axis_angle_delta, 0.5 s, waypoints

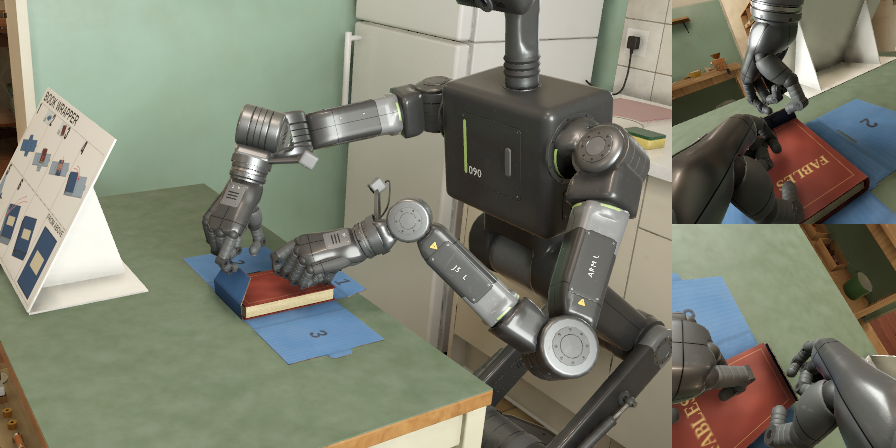R 602 -35 62, -18 -9 -98, 87 45 -20, 23, tips 17 20 106, 17 73 107, 6 43 74, -10 40 66, -22 39 60. L 525 3 33, 18 -47 -86, -93 19 -30, 23, tips 17 -20 106, 17 -73 108, 6 -44 74, -10 -40 66, -22 -39 60. Base. Camera 1144 1033 589, -52 -78 -35, -84 54 5

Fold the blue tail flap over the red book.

right position: -2.0 -2.0 -1.9; rotation: 0.00 0.00 1.00 15.2; gripper: 2.3; thumb: -0.1 0.0 0.0; index: 0.0 0.0 0.1; middle: 0.0 0.0 0.0; ring: 0.0 0.0 0.0; little: 0.1 0.0 -0.1
left position: 0.0 0.0 -0.4; rotation: -0.95 -0.27 0.16 0.4; gripper: 2.5; thumb: -0.1 0.1 0.0; index: 0.0 0.0 0.0; middle: 0.0 0.1 0.0; ring: 0.0 0.0 0.1; little: 0.0 0.1 0.1
base: 0.0 0.0 0.0
